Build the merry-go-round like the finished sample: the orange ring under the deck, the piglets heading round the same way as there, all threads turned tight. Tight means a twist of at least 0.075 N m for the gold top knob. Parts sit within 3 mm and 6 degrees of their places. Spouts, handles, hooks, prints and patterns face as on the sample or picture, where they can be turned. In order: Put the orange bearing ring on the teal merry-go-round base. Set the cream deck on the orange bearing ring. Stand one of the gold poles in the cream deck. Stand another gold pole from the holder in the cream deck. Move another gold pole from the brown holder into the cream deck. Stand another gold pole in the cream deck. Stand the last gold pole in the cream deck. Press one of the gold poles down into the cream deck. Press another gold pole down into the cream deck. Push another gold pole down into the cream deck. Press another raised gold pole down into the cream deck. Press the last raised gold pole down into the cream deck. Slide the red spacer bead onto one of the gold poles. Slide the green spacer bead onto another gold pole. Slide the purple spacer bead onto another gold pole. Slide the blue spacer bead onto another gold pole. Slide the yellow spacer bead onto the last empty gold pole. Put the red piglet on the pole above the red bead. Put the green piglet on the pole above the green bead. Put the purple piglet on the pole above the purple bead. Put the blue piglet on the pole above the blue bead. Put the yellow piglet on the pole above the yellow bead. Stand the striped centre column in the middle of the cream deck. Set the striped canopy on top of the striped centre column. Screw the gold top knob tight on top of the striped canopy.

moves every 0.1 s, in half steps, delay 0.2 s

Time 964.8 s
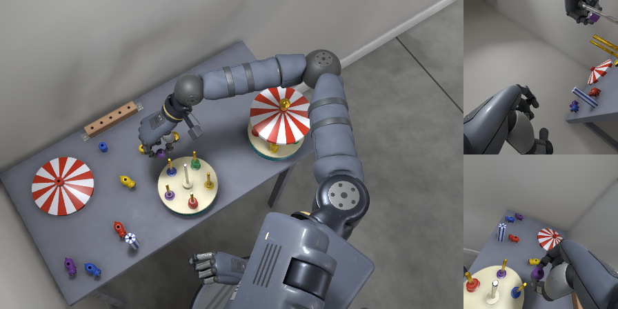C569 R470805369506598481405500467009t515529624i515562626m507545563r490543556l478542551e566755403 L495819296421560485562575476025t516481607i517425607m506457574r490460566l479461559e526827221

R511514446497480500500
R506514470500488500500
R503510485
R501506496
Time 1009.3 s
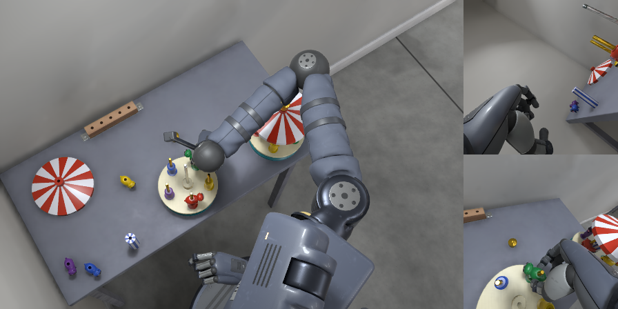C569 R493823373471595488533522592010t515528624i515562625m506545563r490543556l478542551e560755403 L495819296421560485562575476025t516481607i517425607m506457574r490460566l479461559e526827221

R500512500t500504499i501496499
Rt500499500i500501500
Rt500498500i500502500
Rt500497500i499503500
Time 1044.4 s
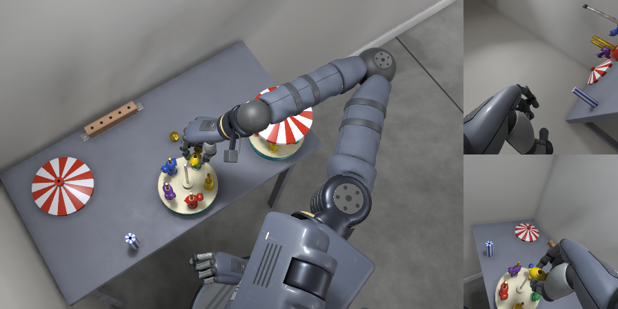C569 R494785359487596475404495528010t516528624i516562626m507545562r490543556l478542551e597746399 L495819296421560485562575476025t516481607i517425607m506457574r490460566l479461559e525826221

R518566498500486500500
R511578498
R504576501
R500556500
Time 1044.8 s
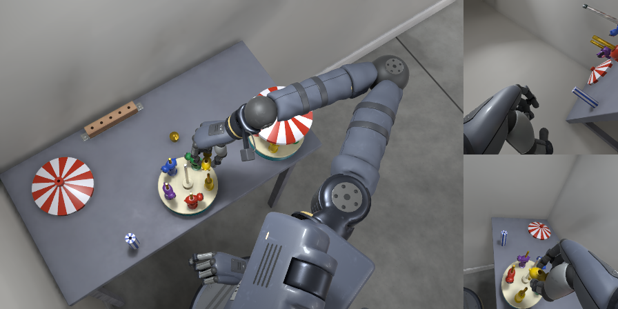C569 R500794358492596474401495511010t516528624i516562626m507545562r490543556l478542551e604749396 L495819296421560485562575476025t516481607i517425607m506457574r490460566l479461559e526826221

R500532500
R501514498
hold
hold
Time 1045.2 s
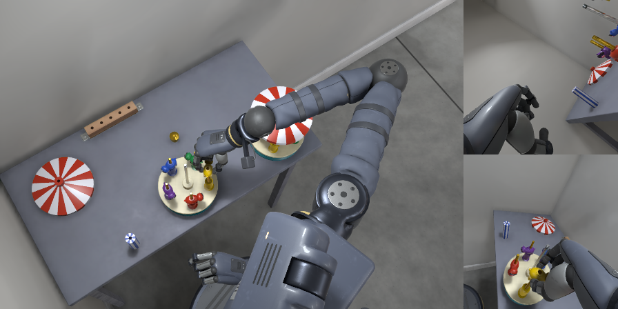C569 R501806358492596474401495510010t516528624i516562626m507545562r490543556l478542551e604752396 L495819296421560485562575476025t516481607i517425607m506457574r490460566l479461559e526826221

hold
R500504500502498501500
R501510498502498504500
R501512498500498503500
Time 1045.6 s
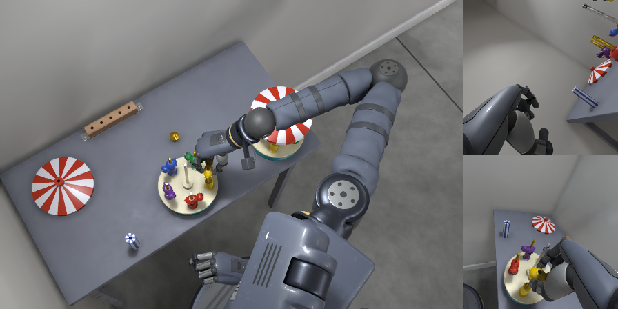C569 R501807358492596474401495510010t516528624i516562626m507545562r490543556l478542551e604752396 L495819296421560485562575476025t516481607i517425607m506457574r490460566l479461559e526826221

R501510498
R500510500
R500510500
R500506500
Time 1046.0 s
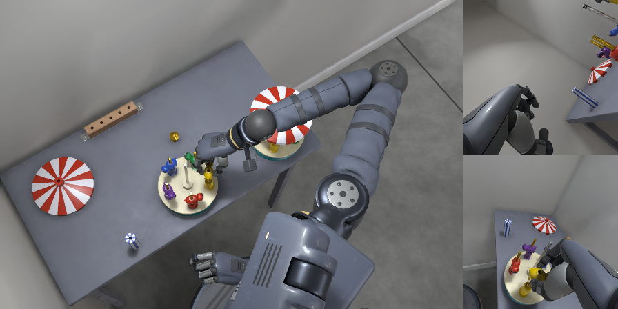C569 R501809358491596474401493508010t516528624i516562626m507545562r490543556l478542551e604753396 L495819296421560485562575476025t516481607i517425607m506457574r490460566l479461559e526826221

R500502500
hold
hold
R500518500
R500534500500502500500
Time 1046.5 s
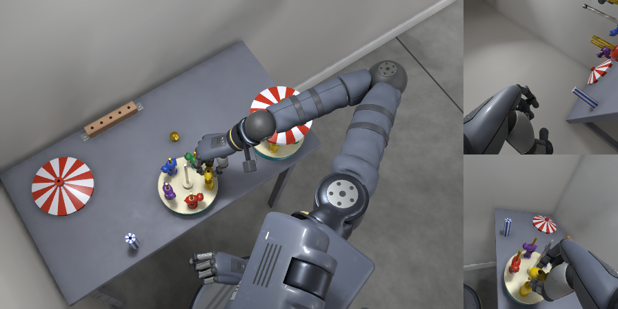C569 R501810358491596474401493508010t516528624i516562626m507545562r490543556l478542551e604753396 L495819296421560485562575476025t516481607i517425607m506457574r490460566l479461559e525826221

R500546500e489506505
R500548500
R500540500
R501530498t501512497i501489497
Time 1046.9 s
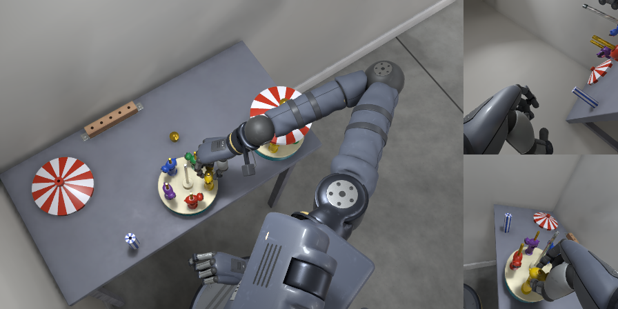C569 R501818358491596474401493509010t516528624i516562626m507545562r490543556l478542551e603754397 L495819296421560485562575476025t516481607i517425607m506457574r490460566l479461559e526827221

R503516500t500504499i500496499
Rt500499500i500501500
R500500500t500498500i500502500
Rt500497500i500503500
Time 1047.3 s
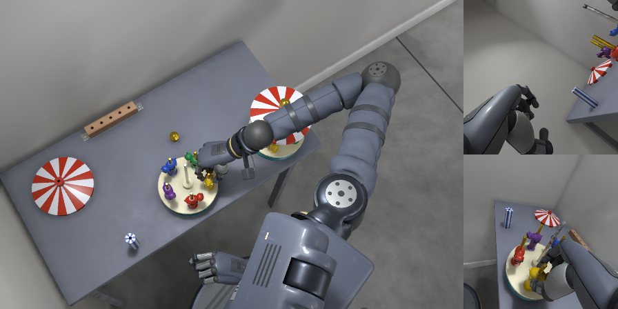C569 R501823358491596474401493509011t516528624i516563626m507545562r490543556l478542551e602756397 L495819296421560485562575476025t516481607i517425607m506457574r490460566l479461559e526827221

Rt500496500i500504500
Rt500493500i500508500m500499505r500498504l500498504
Rt499496500i499506500m500499506r500499503l500499503
Rm499501507r500498507l501498506
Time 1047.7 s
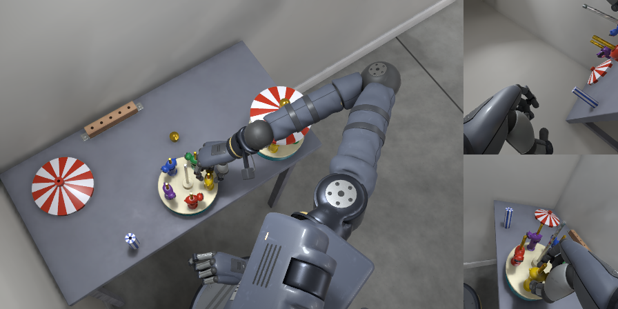C569 R501823358491596474401493509016t516524624i516567626m507545563r490543556l478542551e602756397 L495819296421560485562575476025t516481607i517425607m506457574r490460566l479461559e526827221

Rm499500506r500500504l501500503
Rm500500505l500500503
Rm500499504r500500502l500500502
Rm500500502r500500502
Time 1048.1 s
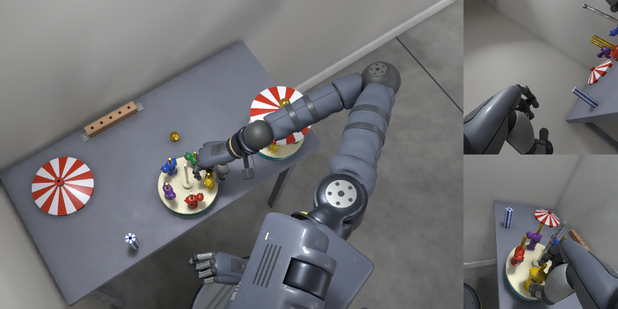C569 R501823358491596474401493509022t515521624i515572626m506544571r490541562l479540556e602756397 L495819296421560485562575476025t516481607i517425607m506457574r490460566l479461559e526827221

Rm500500502r500500502
Rm500500501r500500502l501500501
R500496500t500501500i500499499
R500476500r500499501
R500454500l500499501
R500428500r500499501
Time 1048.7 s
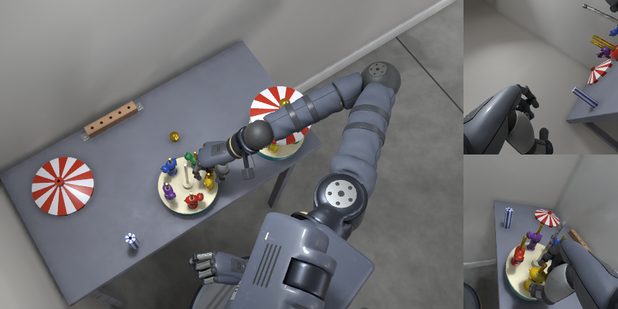C569 R501823358491596474401493509022t515521624i515572626m506544574r490541565l479540559e602756397 L495819296421560485562575476025t516481607i517425607m506457574r490460566l479461559e526827221

R497412498
R486410488501502498500
R473422479500504497500t500499500i500502500
R454446465497508498500
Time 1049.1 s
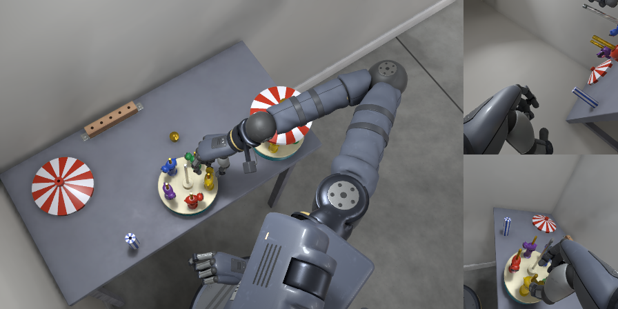C569 R501811358491596474401493509021t515522624i515571625m506544574r490540566l478539560e604753396 L495819296421560485562575476025t516481607i517425607m506457574r490460566l479461559e526827221

R438472452496512499500e403488530
R430492446496514499500t500499500
R427504444497516498500
R423516439497516498500
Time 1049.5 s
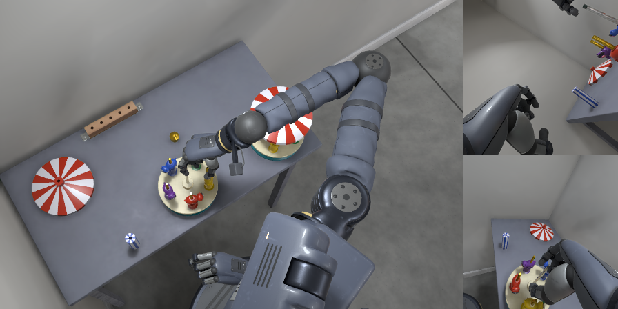C569 R494797352491596474401494514022t515521624i515573625m506544574r490540566l478539560e591749401 L495819296421560485562575476025t516481607i517425607m506457574r490460566l479461559e526827221

R418526435496516499500
R420538436496518499500e367528484
R423546439496518499500
R425554440496518499500
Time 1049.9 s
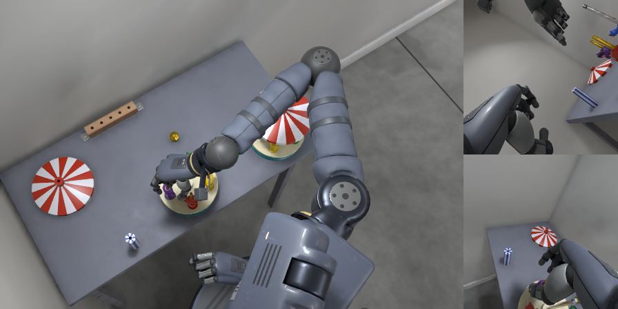C569 R475800338489595472404497527023t515520624i515573625m506544574r490540566l478539560e562753403 L495819296421560485562575476025t516481607i517425607m506457574r490460566l479461559e526827221

R430560443496518499500
R440564450496516499500
R450568460497512500500e441548459
R465568473499508502500
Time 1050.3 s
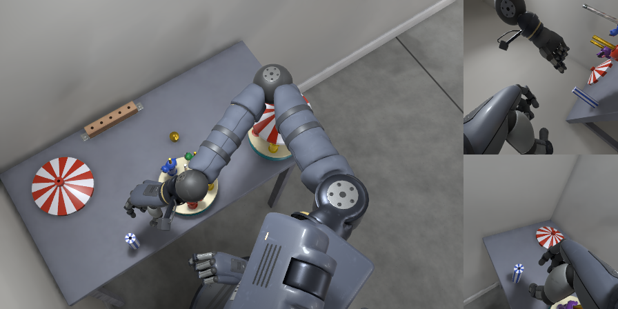C569 R459811325486595470408499539023t515520624i515573625m506544574r490540566l478539560e536762395 L495819296421560485562575476025t516481607i517425607m506457574r490460566l479461559e526827221

R482560485499504502500
R493544493
R498528499500502500500
R502514501
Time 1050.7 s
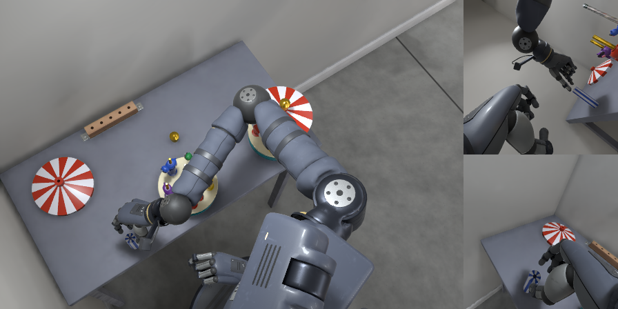C569 R450825319484594470411500545023t515520624i515573625m506544574r490540566l478539560e527772388 L494819296421560485562575476025t516481607i517425607m506457574r490460566l479461559e526827221

hold
hold
hold
R500506500
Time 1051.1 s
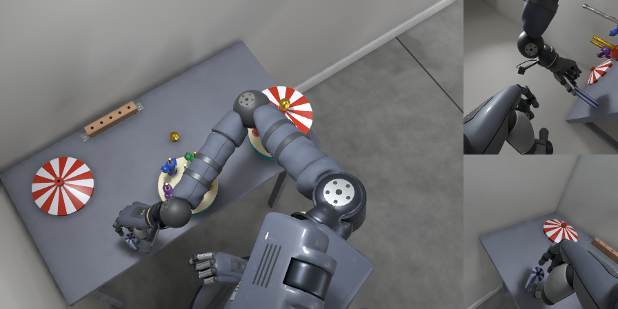C569 R450829318484594470411500546023t515520624i515573625m506544574r490540566l478539560e528775387 L495819296421560485562575476025t516481607i517425607m506457574r490460566l479461559e526827221

R500512500t500504500i500497500
Rt500505500i500496500
Rt500505500
R500500500t500504500i500497500
Rt500504500i500497500
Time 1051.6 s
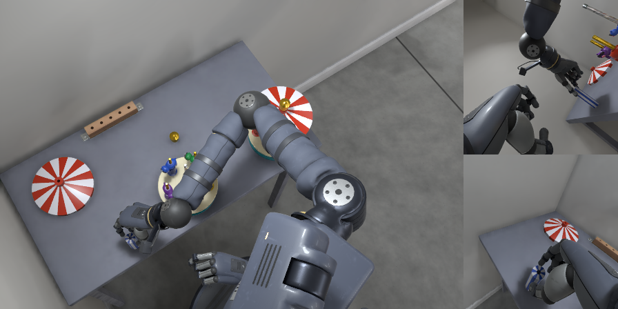C569 R450831318484594470411500546019t515523624i515571625m506544574r490540566l478539560e528776387 L495819296421560485562575476025t516481607i517425607m506457574r490460566l479461559e526827221

Rt500504500i500497500
Rt500504500i500497500
Rt500504500i500497500
Rt500501500i500496500
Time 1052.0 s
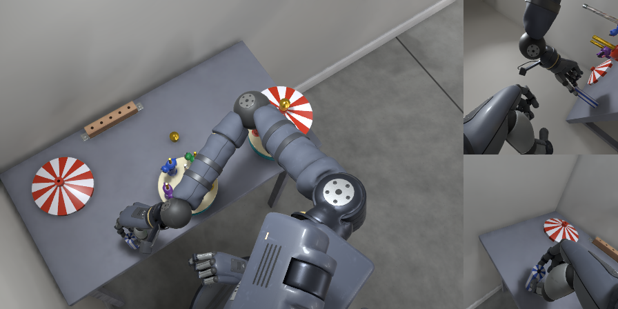C569 R450831318484594470411500546013t515528624i516568625m506544574r490540566l478539560e528776387 L495819296421560485562575476025t516481607i517425607m506457574r490460566l479461559e526827221

Rt500503499i500497499r500500499
Rt500510497i501491498m500500497r500500497l501501498
Rt501517495i502486496
Ri502485496m500500497r500500497l501501497
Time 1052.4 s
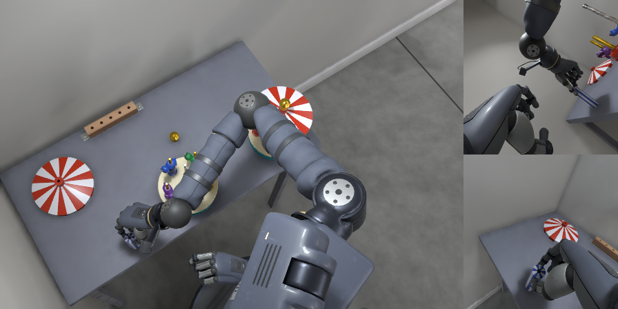C569 R450831318484594470411500546011t515529625i515566625m506544574r490540566l478539560e528776387 L495819296421560485562575476025t516481607i517425607m506457574r490460566l479461559e526827221

R500500500t502517495i502484495m500500497r500500497l501500497
Rt502516495m500500497
Rm500500497r500500497l500500498
Rm500500497r500500497l500500498
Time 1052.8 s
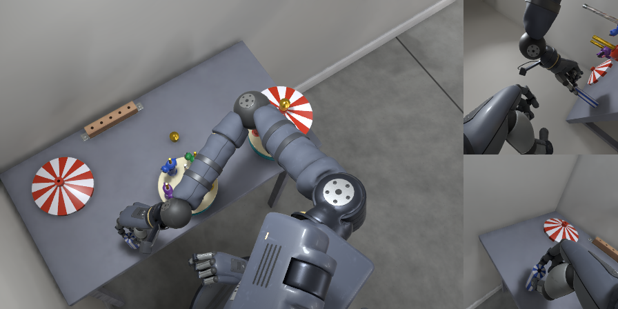C569 R450831319484594470411500546008t515531624i516566625m506544571r490540563l479540557e528776387 L495819296421560485562575476025t516481607i517425607m506457574r490460566l479461559e526827221

R500496500
R503478502m500500497r500501497l500501498e498480506
R505454506500498500500
R518438520500494500500m500500497l500501498
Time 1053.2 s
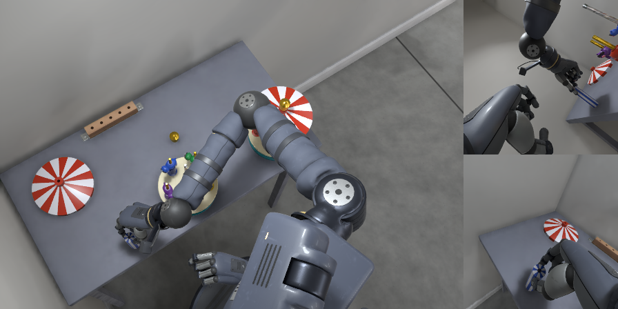C569 R450830319484594470411500546008t515531624i515566625m507544567r490540559l479540554e528776387 L495819296421560485562575476025t516481607i517425607m506457574r490460566l479461559e526827221

R529432532500492500500
R536428540500490500500m500501498r500501499l500501499e549442542
R538426544500488500500e557438540
R538426544502488501500e563444535
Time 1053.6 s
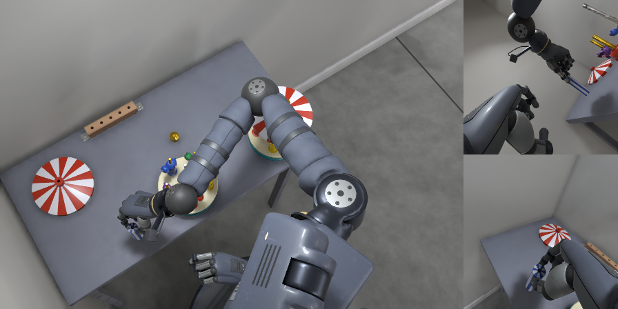C569 R455817324485594469409500542008t515531624i515566625m507544564r490541557l478541552e532768392 L494819296421560485562575476025t516481607i517425607m506457574r490460566l479461559e526826221

R538424544500490503500r500501499e570444532
R544424548500490500500
R550422555500488500500
R553422560500486500500
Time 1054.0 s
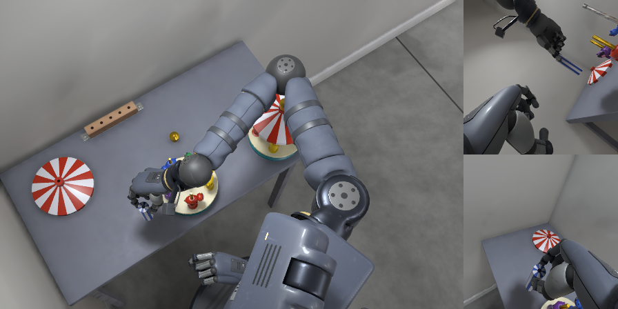C569 R462802332486594469407498536009t515531624i515566625m507545563r490542557l478542551e546755400 L494819296421560485562575476025t516481607i517425607m506457574r490460566l479461559e526827221

R556428564500486500500
R557434565499488502500
R559440566499488502500
R552456558500488500500e587490491
